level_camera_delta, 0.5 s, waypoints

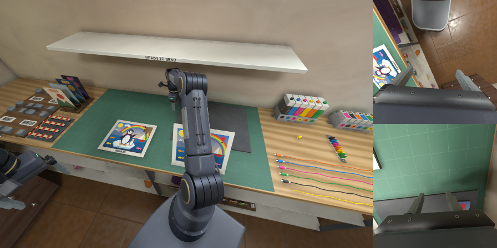R -73 613 696, 0 100 0, 24 1 97, 55. L -425 434 129, 0 100 0, -60 0 -80, 110. Base. Head -53 49. Camera 674, 0 75 66, 100 0 0

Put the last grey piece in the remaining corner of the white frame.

R591500570500502499500 L500500500 B500500500
